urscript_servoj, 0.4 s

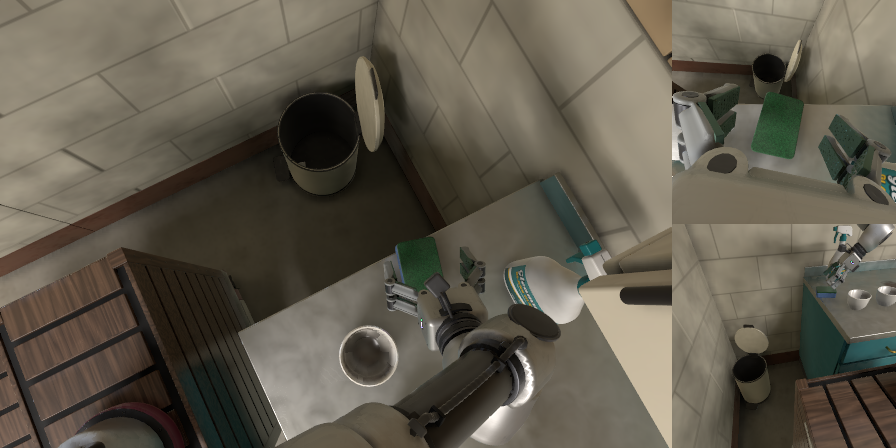R joints 5 32 100 52 53 66, 824 -21 935, 17 61 -77, 96 -27 -1, 107. Camera 681 -1 1664, 6 14 -99, 89 -45 -1
servoj([0.0911, 0.5540, 1.7529, 0.9003, 0.9245, 1.1602])
rq_move(11)

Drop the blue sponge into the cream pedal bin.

servoj([0.0741, 0.6331, 1.7534, 0.9579, 0.8648, 1.0809])
